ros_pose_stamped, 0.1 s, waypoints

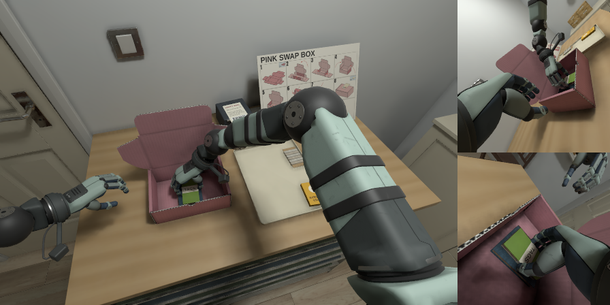R 523 7 33, 0 1 -100, 0 100 1, 46, tips 13 9 104, 17 68 105, 3 68 105, -11 67 102. L 479 179 138, 28 -41 -87, -51 71 -49, 28, tips 12 -19 105, 18 -60 105, 3 -60 105, -10 -60 102. Base. Head -14 49. Camera 131 -18 637, 64 -16 -75, -25 -97 0
right_pose: {position: {x: 0.5232, y: 0.0069, z: 0.0334}, orientation: {x: -0.001, y: 1.000, z: 0.004, w: 0.000}}
right_gripper: {position: 0.0461}
right_thumb: {thumb_x: 0.0129, thumb_y: 0.0090, thumb_z: 0.1045}
right_index: {index_x: 0.0172, index_y: 0.0679, index_z: 0.1050}
right_middle: {middle_x: 0.0032, middle_y: 0.0675, middle_z: 0.1051}
right_ring: {ring_x: -0.0108, ring_y: 0.0668, ring_z: 0.1021}
left_pose: {position: {x: 0.4792, y: 0.1786, z: 0.1377}, orientation: {x: -0.296, y: 0.921, z: -0.244, w: 0.074}}
left_gripper: {position: 0.0285}
left_thumb: {thumb_x: 0.0121, thumb_y: -0.0186, thumb_z: 0.1046}
left_index: {index_x: 0.0181, index_y: -0.0598, index_z: 0.1051}
left_middle: {middle_x: 0.0030, middle_y: -0.0596, middle_z: 0.1052}
left_ring: {ring_x: -0.0103, ring_y: -0.0601, ring_z: 0.1019}
base: {forward: 0.0000, left: 0.0000, turn_left: 0.000}
head: {pan: -0.250, tilt: 0.850}

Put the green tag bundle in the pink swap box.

right_pose: {position: {x: 0.5228, y: 0.0078, z: 0.0308}, orientation: {x: 0.000, y: 1.000, z: 0.004, w: 0.001}}
right_gripper: {position: 0.0316}
right_thumb: {thumb_x: 0.0135, thumb_y: 0.0248, thumb_z: 0.1026}
right_index: {index_x: 0.0172, index_y: 0.0598, index_z: 0.1041}
right_middle: {middle_x: 0.0033, middle_y: 0.0610, middle_z: 0.1041}
right_ring: {ring_x: -0.0107, ring_y: 0.0642, ring_z: 0.1024}
left_pose: {position: {x: 0.4787, y: 0.1787, z: 0.1377}, orientation: {x: -0.293, y: 0.922, z: -0.243, w: 0.074}}
left_gripper: {position: 0.0281}
left_thumb: {thumb_x: 0.0110, thumb_y: -0.0186, thumb_z: 0.1040}
left_index: {index_x: 0.0176, index_y: -0.0593, index_z: 0.1051}
left_middle: {middle_x: 0.0029, middle_y: -0.0597, middle_z: 0.1051}
base: {forward: -0.0001, left: 0.0002, turn_left: 0.000}
head: {pan: -0.233, tilt: 0.849}
